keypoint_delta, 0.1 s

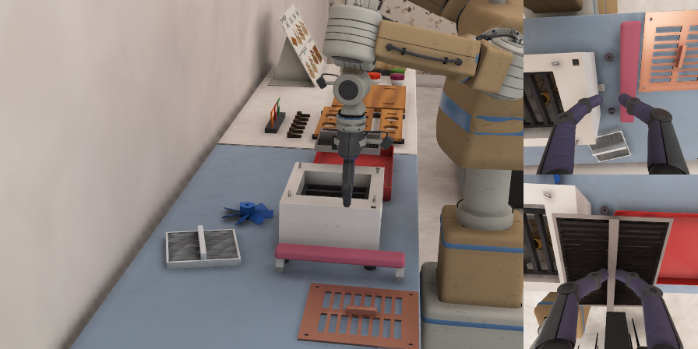R 222 610 1969, 0 100 -1, 17 1 98, 6, tips 0 -10 145, 0 12 146. L 181 633 1586, 0 100 0, -17 0 -99, 22, tips 0 20 146, 0 -19 147. Base. Camera 1576, 0 35 94, 100 0 0

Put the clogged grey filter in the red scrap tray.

R513504548502501507500501495t500515492i500478489 L498495551500501497501500506t500501500i500500500 B500500500
